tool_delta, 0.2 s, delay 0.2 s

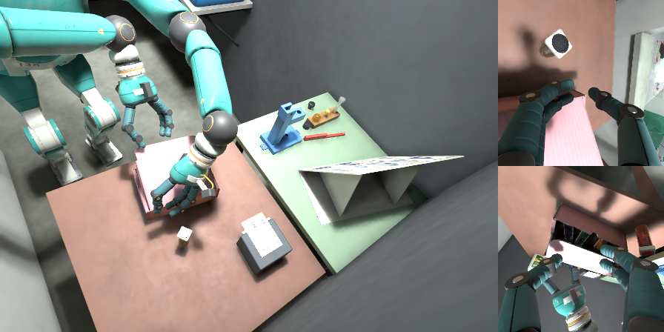R -109 591 437, 35 79 -50, 62 21 76, 56, tips 0 -37 146, 12 36 147, -12 36 147. L -53 632 268, -41 79 -45, -73 -58 -36, 21, tips 0 19 145, 12 -18 147, -12 -18 147. Base. Camera 727, 19 82 54, 97 -23 0

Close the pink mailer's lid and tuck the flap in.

R483497503478503474501t500500500i500500500m500500500 L505489518500499499499t500500500i500501500m500501500
